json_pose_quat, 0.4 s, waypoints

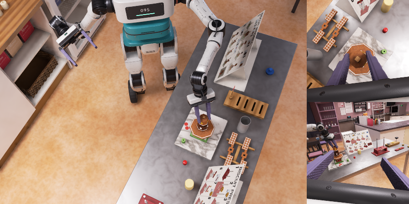R 350 -340 395, 82 56 -16, 51 -82 -27, 128. L 713 229 210, 40 9 -91, 21 -98 0, 44. Base. Camera 1384 3 1725, -47 -1 -88, 11 99 -7
{"right": {"position": [0.350, -0.340, 0.395], "rotation": [0.273, -0.751, -0.123, -0.588], "gripper": 0.128}, "left": {"position": [0.713, 0.229, 0.210], "rotation": [0.022, -0.972, -0.104, -0.208], "gripper": 0.044}, "base": [0.000, 0.000, 0.000]}

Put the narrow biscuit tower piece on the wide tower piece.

{"left": {"position": [0.713, 0.228, 0.198], "rotation": [0.021, -0.972, -0.104, -0.209], "gripper": 0.043}}
